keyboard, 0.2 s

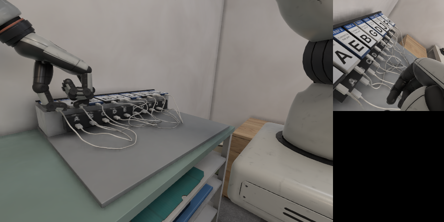R -262 132 435, 4 100 3, 66 -5 75, 4, tips 24 48 154, 25 85 157, 9 62 105, -14 57 93, -30 55 84. Base. Camera 254, 1 27 96, 100 -5 0

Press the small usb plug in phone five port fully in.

> d40 s4 x1
